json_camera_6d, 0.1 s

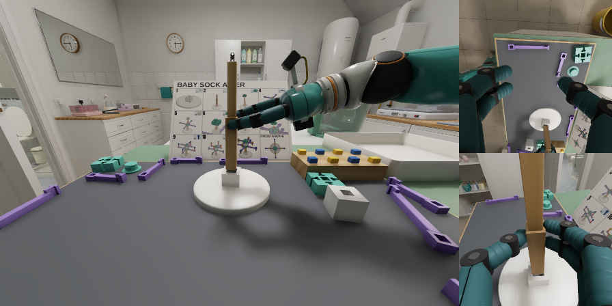R 13 -59 298, -94 24 26, 16 -35 92, 16, tips 0 -16 145, 12 17 146, -12 17 146. L -381 -174 185, 0 94 35, 0 -35 94, 55, tips 0 37 145, 12 -36 147, -12 -36 147. Base. Head 0 20. Camera 210, 0 -94 -34
{"right": {"position": [0.013, -0.059, 0.298], "rotation": [-0.308, -0.907, -0.288, 0.165, -0.349, 0.922], "gripper": 0.016, "thumb": [0.000, -0.016, 0.145], "index": [0.012, 0.017, 0.146], "middle": [-0.012, 0.017, 0.146]}, "left": {"position": [-0.381, -0.174, 0.185], "rotation": [-1.000, -0.004, 0.003, 0.004, -0.346, 0.938], "gripper": 0.055, "thumb": [0.000, 0.037, 0.145], "index": [0.012, -0.036, 0.147], "middle": [-0.012, -0.036, 0.147]}, "base": [0.000, 0.000, 0.000], "head": [0.000, 0.351]}

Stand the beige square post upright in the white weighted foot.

{"right": {"position": [0.013, -0.055, 0.299], "rotation": [-0.308, -0.908, -0.283, 0.175, -0.347, 0.921], "gripper": 0.002, "thumb": [0.000, 0.006, 0.134], "index": [0.012, 0.000, 0.139], "middle": [-0.012, -0.002, 0.139]}, "left": {"position": [-0.381, -0.174, 0.185], "rotation": [-1.000, -0.004, 0.003, 0.004, -0.346, 0.938], "gripper": 0.056, "thumb": [0.000, 0.038, 0.145], "index": [0.012, -0.036, 0.147], "middle": [-0.012, -0.036, 0.147]}, "base": [0.000, 0.000, 0.000], "head": [0.000, 0.351]}
